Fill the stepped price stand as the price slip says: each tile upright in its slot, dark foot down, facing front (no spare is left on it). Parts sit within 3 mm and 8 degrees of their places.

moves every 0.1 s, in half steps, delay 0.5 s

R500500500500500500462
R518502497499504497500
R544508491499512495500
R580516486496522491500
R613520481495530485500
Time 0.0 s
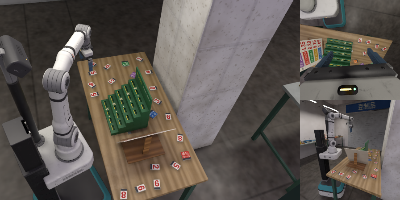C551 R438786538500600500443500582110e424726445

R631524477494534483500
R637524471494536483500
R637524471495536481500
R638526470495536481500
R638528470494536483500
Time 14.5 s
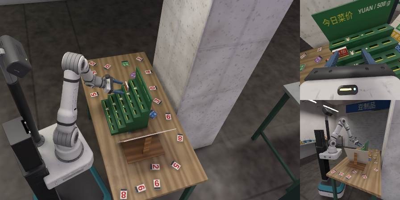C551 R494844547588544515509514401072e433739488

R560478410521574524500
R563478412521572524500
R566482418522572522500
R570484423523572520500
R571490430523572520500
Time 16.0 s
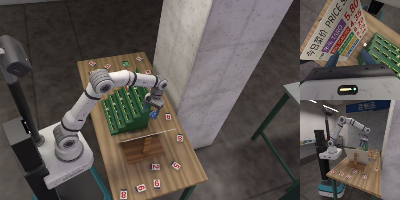C551 R541834484476593473422498562072e479746463

R519592594499566522500
R509592600496562523500
R500592602495558525500
R493592603494556526500
R487590601493556528500
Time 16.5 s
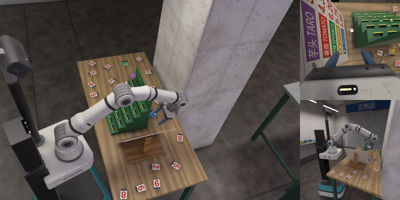C551 R553850495450587504476481595072e499765464

R485578589492550525500
R487560566493538519500
R489538542497524512500
R493516519
R497502505500502500500
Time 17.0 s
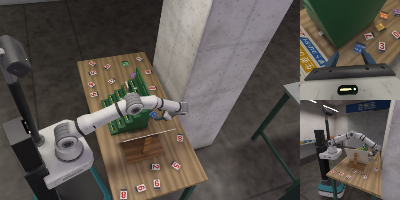C551 R554878524441573535541490591072e512794474

hold
hold
hold
R495520497500502500500
R491538495
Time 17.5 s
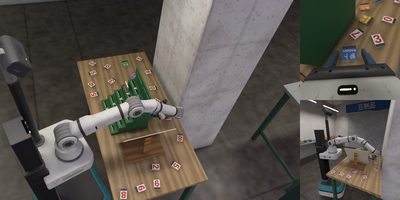C551 R552889536442567547562500578072e513802477

R493536496502502501500
R498522499
R501510498501500498500
hold
hold
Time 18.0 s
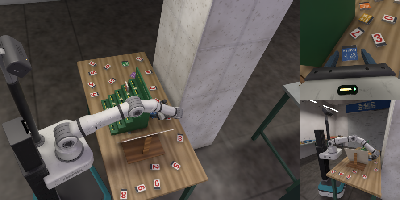C551 R551893536442567547563500577072e513803477

hold
R500498500500500500460
R500498500500500500460
R500498500500500500460
R500500500500500500460
R500500500500500500460
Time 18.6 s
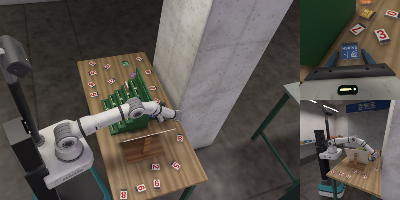C551 R551896535443566548564499577072e513805477

R498500499500500500490
R498488499500500500490
R499468502500500500490
R504438505499500495500
R508406510496498486500
R511380516496498479500
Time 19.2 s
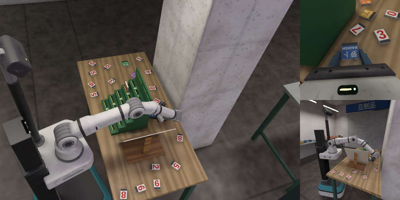C551 R551896535443566548564499577057e513805477

R509370519495498474500
R507368520494498471500
R502366520493498468500
R495366520492498465500
R489368519493498464500
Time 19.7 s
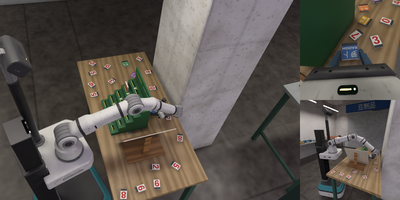C551 R552880537447571547563496578057e508789477

R482368519494496462500
R474370520494496459500
R461374519493498457500
R447380520492498454500
R430398517490494454500
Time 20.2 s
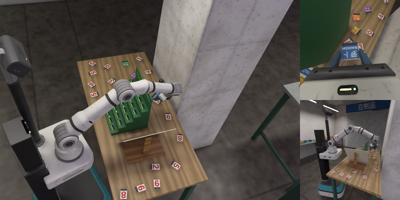C551 R553844543470586541558482579057e490761476

R409422514487492455500
R392460511483492458500
R381502505480490463500
R381540498479488469500
R387564492480486474500
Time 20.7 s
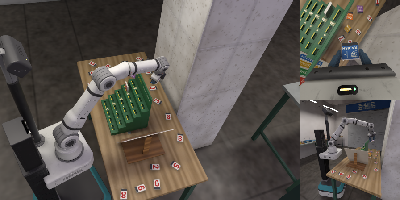C551 R543810548506593535545466582057e463739470

R393576488481484477500
R399586490482482480500
R404594490482480483500
R407598492482478483500
R412602495484478484500
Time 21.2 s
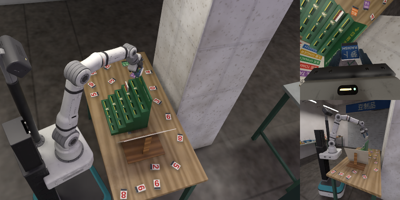C551 R513809549537590522524468592057e438730462

R418604498487478486500
R423608497489476487500
R429612498489474484500
R439616501489474484500
R451620504489474484500
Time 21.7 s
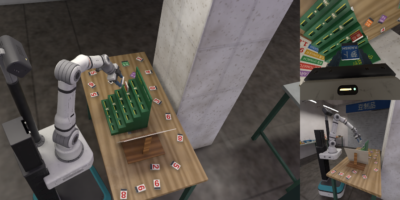C551 R488830547549586516504480598057e432729464

R467608504490478485500
R482582508494482487500
R491550507498488492500
R499520502
hold
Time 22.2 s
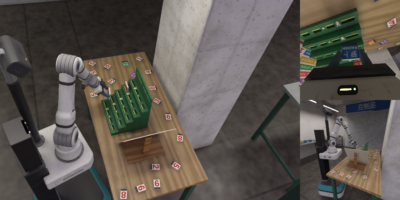C551 R467864547559579519477494597057e427740490

hold
hold
R499506502
R499512502499498502500
R499514502
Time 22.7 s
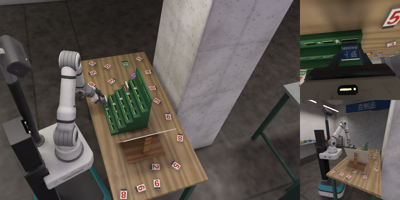C551 R463880548563574523465500594057e425748502

R500512500500500500500
R500514500
R500516500
R500514500
R500512500
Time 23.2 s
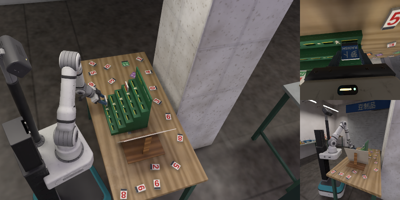C551 R463881548562575523465500594057e425749503

R500508500
hold
hold
R500500500500500500510
R500500500500500500509
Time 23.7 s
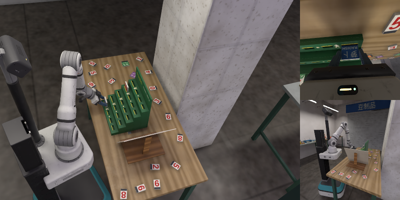C551 R463885548562575523465500594057e425752506

hold
hold
hold
R500500500
R495492497
R482478492
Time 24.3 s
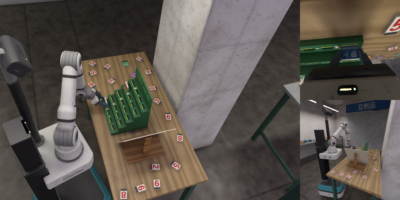C551 R463886548562575523465500594064e425753507

R469468498500504500500
R463468511502512501500
R462482538504528505500
R460498569508544507500
R455512592507554511500
R453516600508558514500
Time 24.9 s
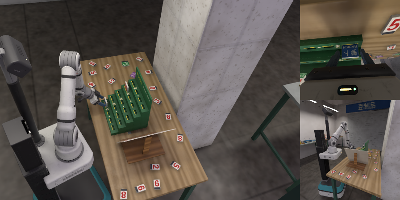C551 R460883547562575523465500594066e424751505

R452518602506560517500
R448520604505560519500
R446522605506560522500
R446526600505558524500
R455528585503552523500
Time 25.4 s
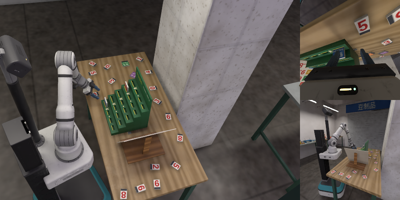C551 R448881566562579502506493600066e416758512

R465526563502540520500
R478516538502524513500
R491506516
R499502502502502501500
hold
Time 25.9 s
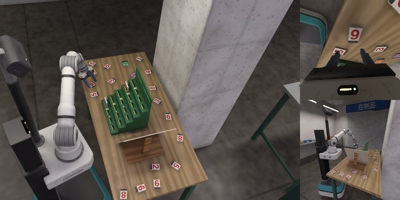C551 R433888593538589475558497581066e416784529

hold
hold
R503516502502500501500
R503532502503502502500
R503532502
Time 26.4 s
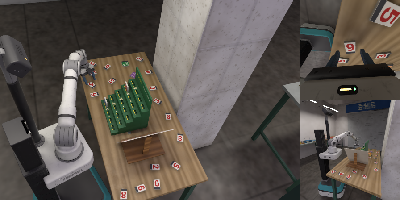C551 R430890597530591473567500574066e417791532

R502520501
R500510500
hold
hold
hold
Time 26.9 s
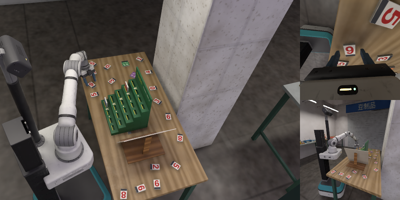C551 R431895598529592474568500574066e418793533

R500500500500500500460
R500500500500500500460
R500500500500500500460
R500500500500500500460
R500500500500500500460
R500498500500500500460
R500498500500500500462
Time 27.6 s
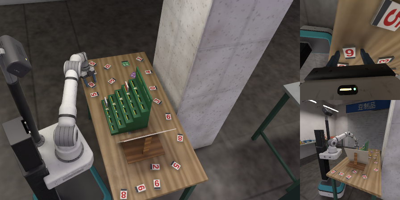C551 R431897598529592474567500574063e418794533

hold
R500490500
R500472500
R503458490494492499500
R509454477484480500500
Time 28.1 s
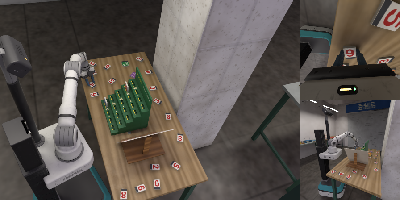C551 R431897598529592474567500574037e418794533

R517456463470466499500
R528462449458452496500
R532464442451444497500
R534466439445442498500
R535468440443442499500
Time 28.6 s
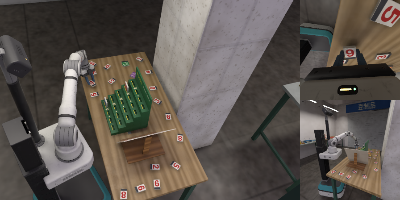C551 R432889596531590471562503578037e418790531

R535468444442444501500
R537468445442444501500
R538470448442444501500
R536470450442444501500
R536470450442444501500
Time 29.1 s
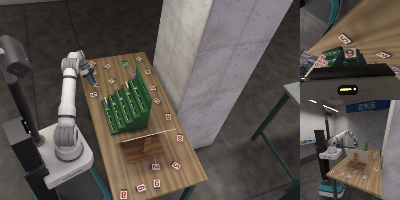C551 R441880581552572455518542589037e416785529

R535470451441446502500
R534472453441446502500
R533474455439448501500
R533476455439448501500
R532478456439450501500
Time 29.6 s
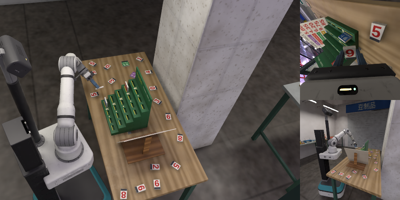C551 R451871567576548456479583552037e413778526

R532482456438450503500
R533486459436450502500
R535490460436452502500
R537494461436454502500
R537500461436452502500
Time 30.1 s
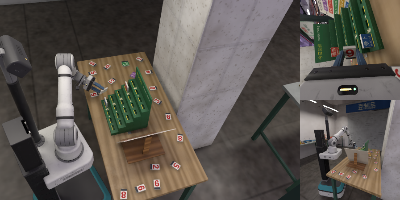C551 R459865556592530474467594492037e412770521

R536506463436452502500
R536512466436454502500
R540518468436454502500
R541522469439454501500
R534522474446460501500
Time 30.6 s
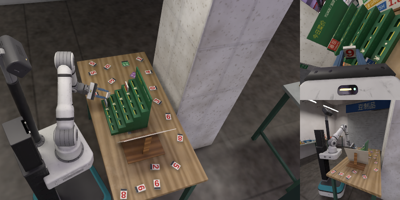C551 R469862545597525502484568428037e415760513

R526520480458468501500
R516512489474480501500
R507504495
hold
hold
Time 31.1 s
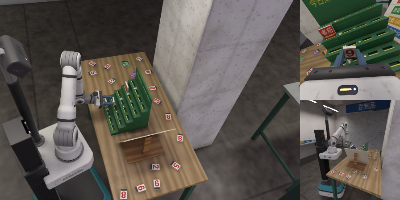C551 R480867535589536528526511404037e427753507

R502508501498500499500
R502516501
R502516501499498497500
R500512500
R500512500500500500500
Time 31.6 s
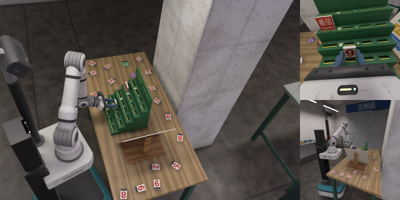C551 R482869534586540531534500406037e431752506

R500514500
R500520500
R503524499
R503516499
R501502498
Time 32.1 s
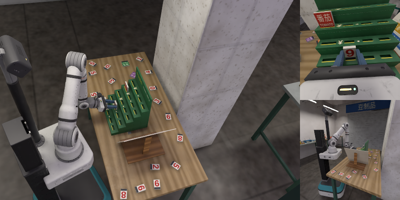C551 R482872534587539532535499406037e431756510

hold
hold
R503502499497500501515
hold
hold
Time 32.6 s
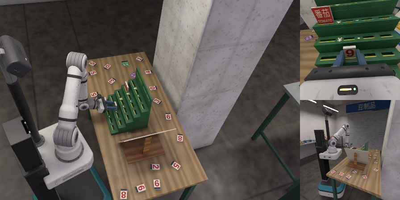C551 R482875534586539532535499406037e431759513

R501502498500500500500
hold
hold
R490494497
R473486491
R463470488504508500500
